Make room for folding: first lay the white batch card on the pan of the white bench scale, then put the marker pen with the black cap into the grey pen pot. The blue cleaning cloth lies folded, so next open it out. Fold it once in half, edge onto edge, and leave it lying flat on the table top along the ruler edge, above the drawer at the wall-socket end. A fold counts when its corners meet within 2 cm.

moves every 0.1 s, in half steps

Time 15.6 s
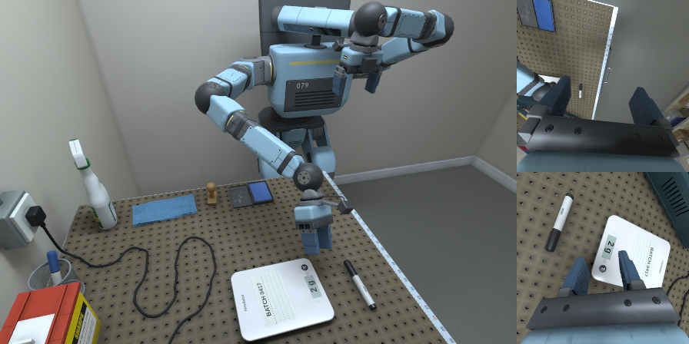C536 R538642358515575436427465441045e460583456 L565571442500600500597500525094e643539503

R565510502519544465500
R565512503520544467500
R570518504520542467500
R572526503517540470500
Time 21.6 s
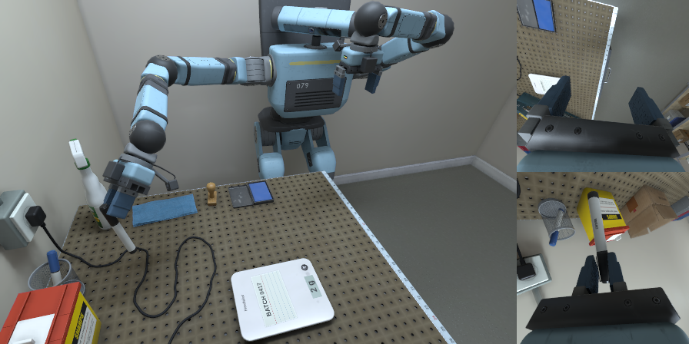C536 R418607351469561427582478447018e416571483 L565571442500600500597500525094e643540503

R399498482510484539500
R415496485508488533500
R441496490506492523500
R470496494504494511500
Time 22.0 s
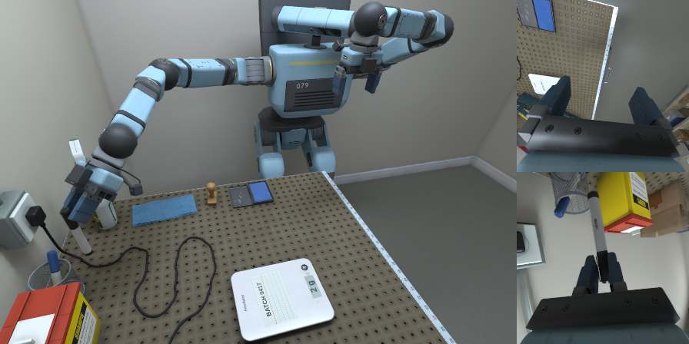C536 R402606348463558427589499454018e417573482 L565571442500600500597500525094e643540503

R493498498501498504500
R500500500
hold
R497500497
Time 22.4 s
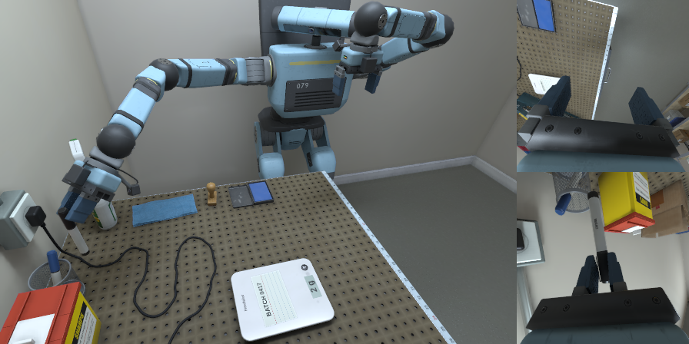C536 R401606348462558427589500454018e417573481 L565571442500600500597500525094e643540503

R481500488
R459500477
R446504471
R448510468
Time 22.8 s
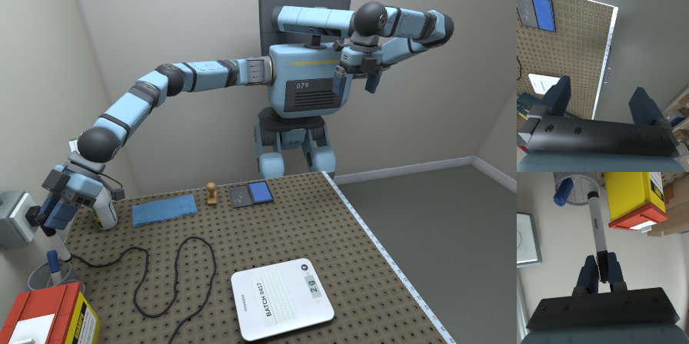C536 R392607342463558428589500454018e422576476 L565571442500600500597500525094e643539503

R464532479
R484554491
R492564496
R499568498
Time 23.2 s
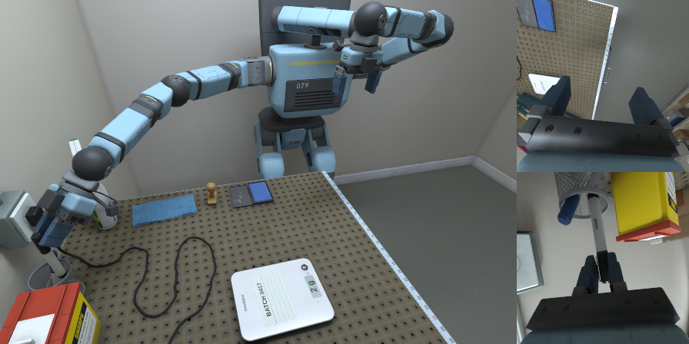C536 R388619340462558427589500454018e427583471 L565571442500600500597500525094e643540503

R502566499
R502562499
R501550502
R501536502
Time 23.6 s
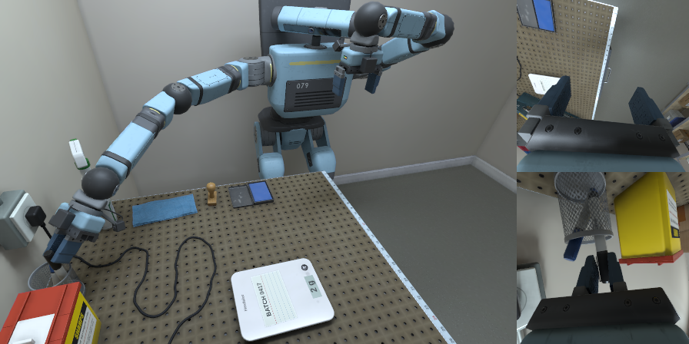C536 R389631340462558427589500454018e428589470 L565571442500600500597500525094e643540503

R498530501
R500526500500500500513
R500516500
hold
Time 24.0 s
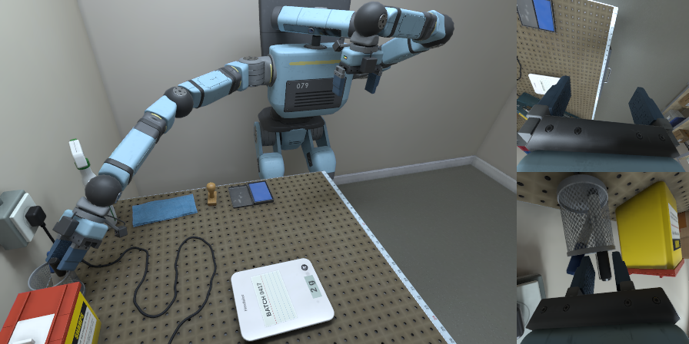C536 R389636340462558427589500454031e429592470 L565571442500600500597500525094e643540503

hold
hold
hold
hold
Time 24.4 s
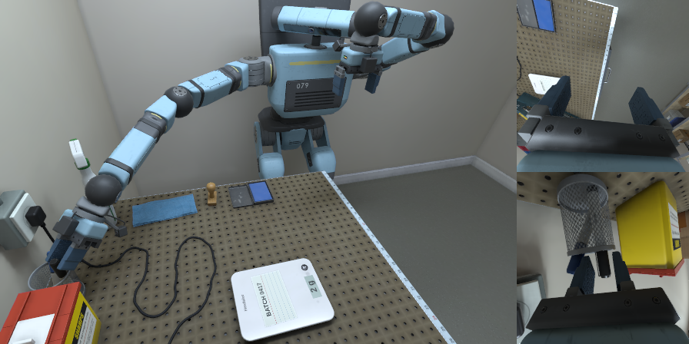C536 R389636340462558427589500454031e429592470 L565571442500600500597500525094e643540503

hold
hold
hold
hold
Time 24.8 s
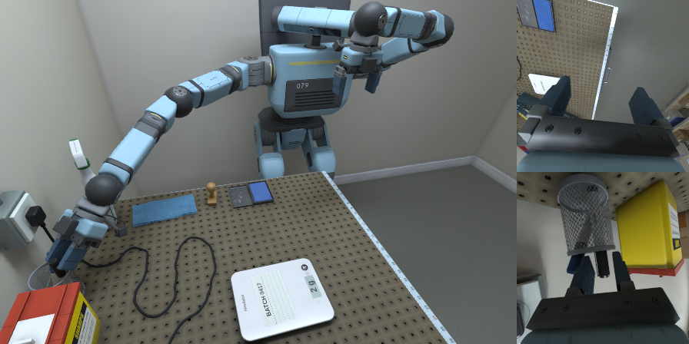C536 R389635340462558427589500454031e429592470 L565571442500600500597500525094e643540503

R511482517
R522466541499500498503
R530458564499506485500
R539462575497514469508e423454575
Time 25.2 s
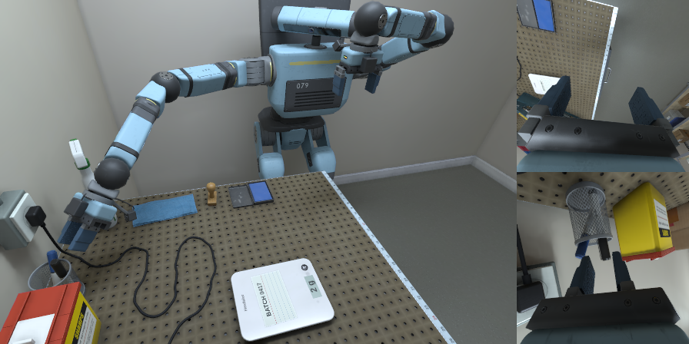C536 R394628350464560428587493451039e417583480 L565571442500600500597500525094e643540503

R538480569498522454500e439476565
R533500560499528441506e455492551
R530512553502532437500e466502540
R527514550505536438506
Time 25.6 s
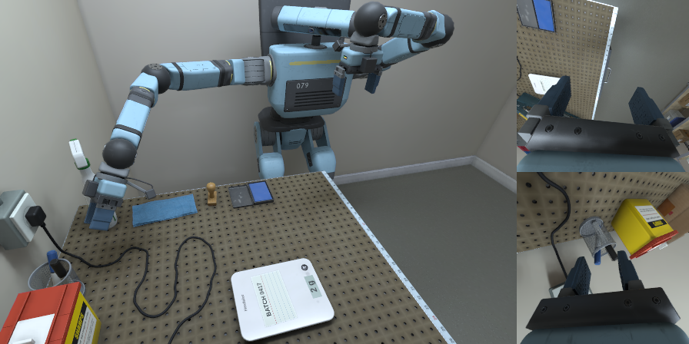C536 R401628364477572435563460434051e406580492 L565571442500600500597500525094e643539503

R527514550508542442500
R529514549511544443506
R527512550512546446500
R526514552516548451506
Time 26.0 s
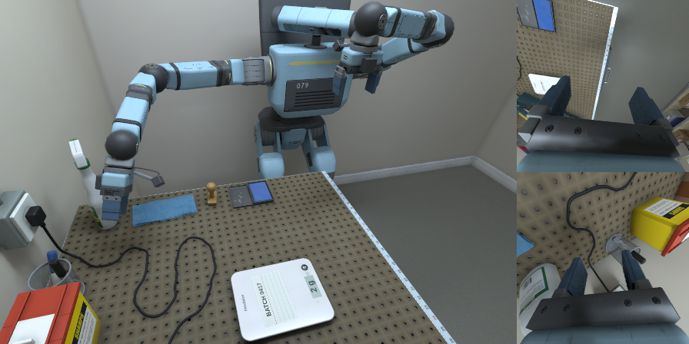C536 R407631375490584447516449416063e401582498 L565571442500600500597500525094e643539503

R528514552519550454500
R526514552523554457506
R527512554524556461500
R527514554524558468505e492498514
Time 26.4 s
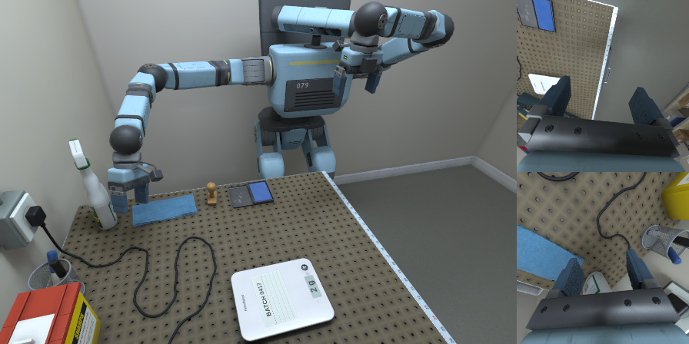C536 R413634387499593464465466412074e399583502 L565571442500600500597500525094e643539503

R525518557526560473500e495494508
R528522558528560477505
R530532564528562483500
R531542567527562488500
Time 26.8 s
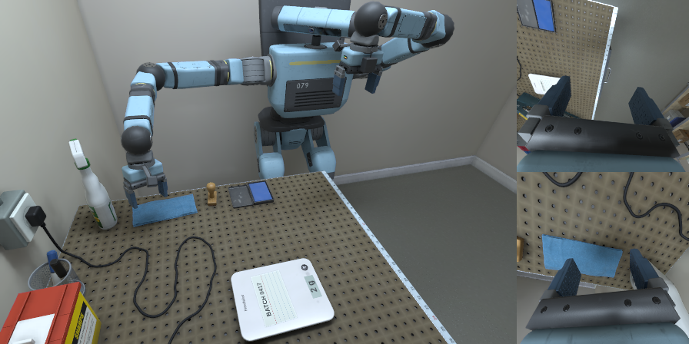C536 R419640401501599484425491435079e397583505 L565571442500600500597500525094e643539503

R530556568525556493500
R529564566521550499500
R524558553515538501500
R518544538511526500500
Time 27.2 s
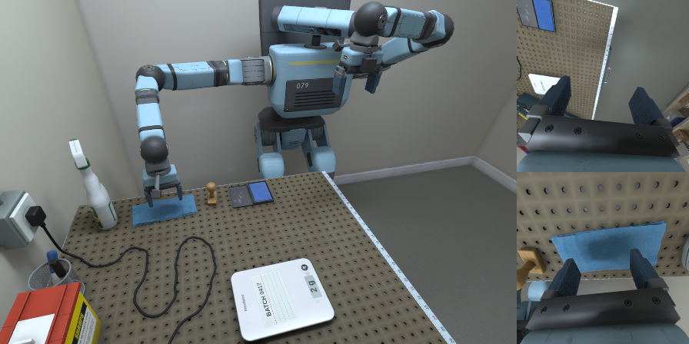C536 R425653414500600498407499463079e395586508 L565571442500600500597500525094e643539503

R510524520506514500500
R502506506
hold
hold
R502524499500498500500
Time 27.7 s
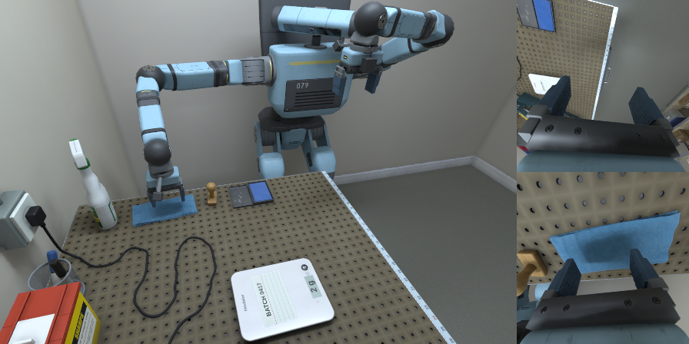C536 R425655415500600500406500467079e395586508 L565571442500600500597500525094e643539503

R501548497
R499548498e508498486
R499534498 L499502498500496500497
R506516493500504500500 L506508498500480500500
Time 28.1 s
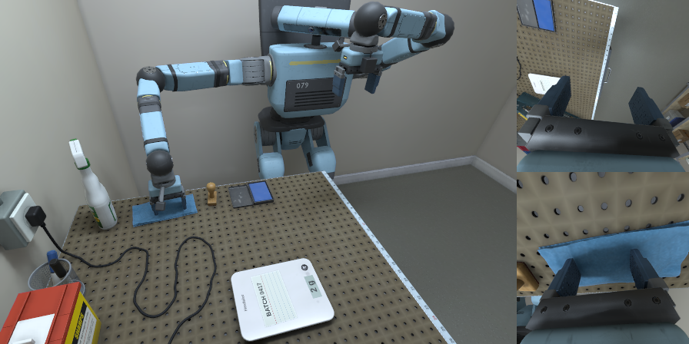C536 R425664415500600500406500466079e396586506 L565571442500600500596500526094e643539503

R512506487500508500500 L509518495500460500493
R519504478500514500500 L512526487500442500500
R525502469500520500500 L513530484500430500495
R534502464500524500500 L514532486500426500500e504494505
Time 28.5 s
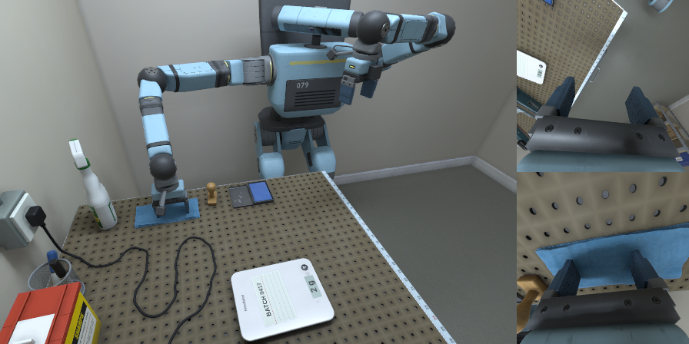C536 R429664410500600500403500476079e400586500 L567576440500600500577500563082e644540503

R543502461500528500500 L514532486500424500496e502492506
R556502460500526500500 L512530487500424500500e501496504
R568502464500524500500 L514532486500426500495e503496503
R576502474500518500500 L514532486500426500500e503496503
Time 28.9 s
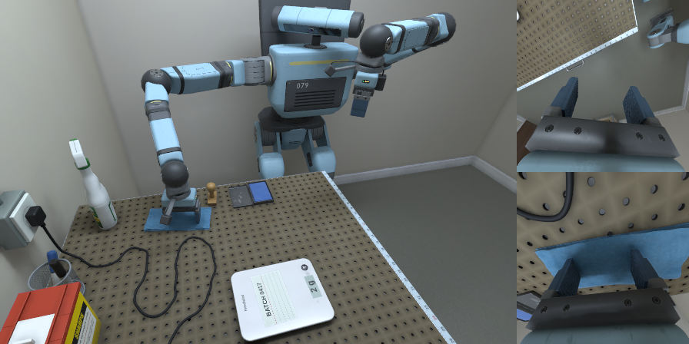C536 R441664402500600500400500496079e407584490 L571583437500600500530500595073e645538504

R579502483500510500500 L514530486500424500496e501496502
R580502492500506500500 L514530486500424500500e499496503
R581502495 L514532486500426500495e499496503
R582502497500498500500 L515532488500426500500e499496503
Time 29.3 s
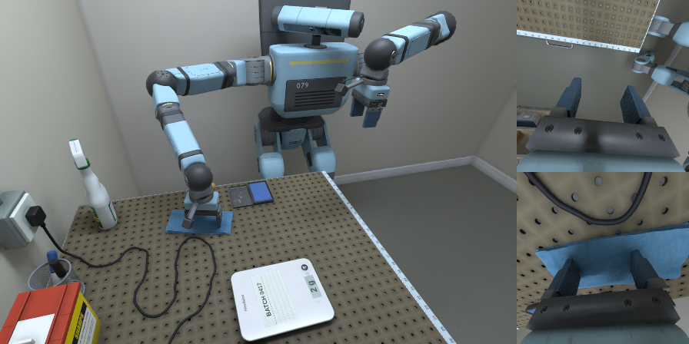C536 R457664400500600500400500502079e414583482 L573589434500600500479500598064e645538504

R584502501500496500500 L515532488500426500496e497496503
R582502504499494498500 L514532486500426500500
R581502504499494498500e536494470 L512530487500424500496
R581502506500494500500e539492468 L514530486500424500500
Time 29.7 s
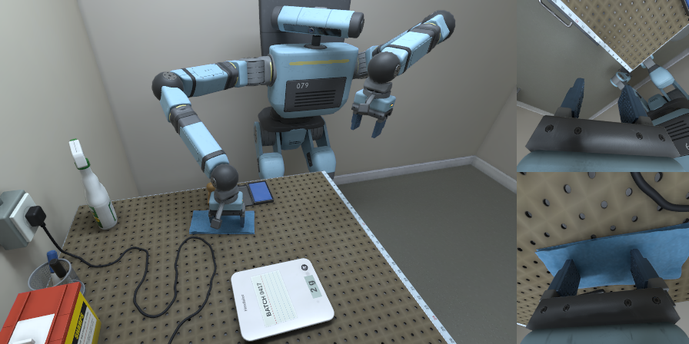C536 R477664400500600500400500498079e422582476 L577597431500600500424500565056e644537504

R582502508500492500500e538494471 L514530486500426500495
R582502508500490500500e542496469 L516532486499426498500
R580502509500490500500 L514532486499426498496
R579502511500492500500 L514532486500426500500
